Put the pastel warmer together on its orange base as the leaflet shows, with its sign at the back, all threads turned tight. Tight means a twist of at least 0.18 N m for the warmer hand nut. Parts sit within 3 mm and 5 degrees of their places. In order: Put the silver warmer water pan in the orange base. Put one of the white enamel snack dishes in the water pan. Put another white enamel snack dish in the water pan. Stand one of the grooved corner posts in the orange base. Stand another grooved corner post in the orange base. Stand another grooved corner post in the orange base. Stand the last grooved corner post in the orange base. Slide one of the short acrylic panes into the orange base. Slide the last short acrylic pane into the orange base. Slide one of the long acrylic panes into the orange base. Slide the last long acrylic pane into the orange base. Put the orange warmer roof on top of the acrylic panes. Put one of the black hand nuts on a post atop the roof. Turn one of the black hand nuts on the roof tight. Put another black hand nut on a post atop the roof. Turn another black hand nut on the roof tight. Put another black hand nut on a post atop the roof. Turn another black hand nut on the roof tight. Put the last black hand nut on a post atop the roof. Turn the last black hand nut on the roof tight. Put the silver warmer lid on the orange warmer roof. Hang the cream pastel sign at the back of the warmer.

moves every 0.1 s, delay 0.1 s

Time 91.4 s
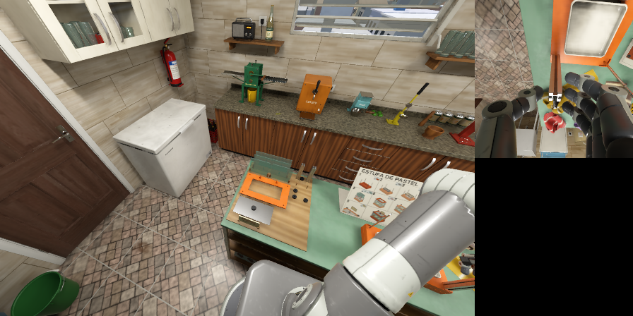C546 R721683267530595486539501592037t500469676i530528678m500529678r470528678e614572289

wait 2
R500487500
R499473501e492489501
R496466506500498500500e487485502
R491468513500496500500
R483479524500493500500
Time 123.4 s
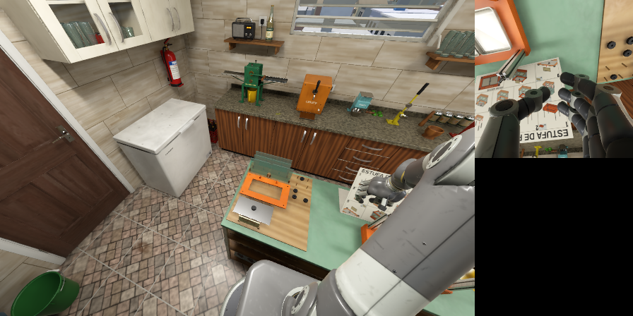C546 R649669348515596523424496565014t500481675i530520677m500518678r470519678e579541283

R456505533498513503500t500500501i500498500m500499500r500499500e470503526
R455505533499514503500t500504498m500497499r500497499
R455506533499514503500t500496502i500500501m500502501r500501501
R457505532499513503500
R457505533499513503500
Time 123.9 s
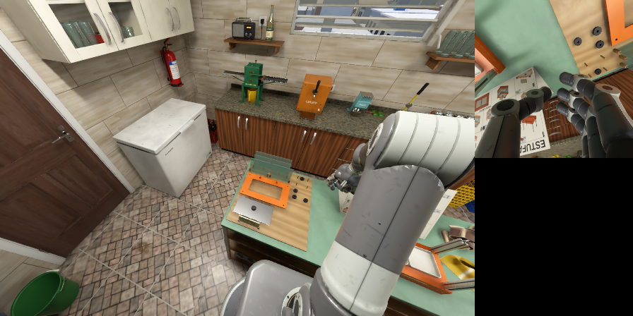C546 R625672366515597517444494583011t500482675i530518678m500517678r470517678e564543295

R456505533499514503500
R455506533499514503500
R456506533500513503500
R457506532500513504500e474514520
R457505532500513504500
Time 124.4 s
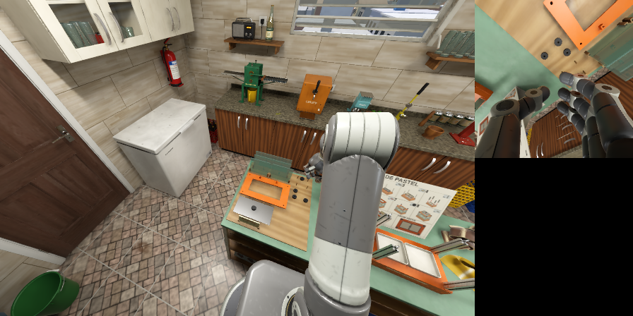C546 R600675384513598512468493594013t500481676i530518678m500517678r470518678e550550307

R456505533501513503500
R456505532501514503500
R457505532501514503500
R457506532501513503500
R456506532502513504500
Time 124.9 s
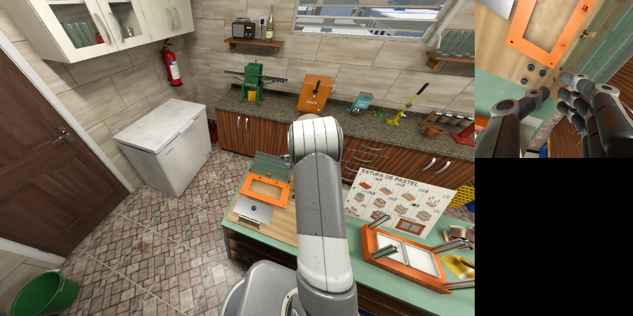C546 R576678402510599509494491599014t500481676i530518678m500517678r470518678e537560316

R457505532502513504500
R458505532502513503500
R457506532502513503500
R456506532502513503500e479528513
R457505531502513503500
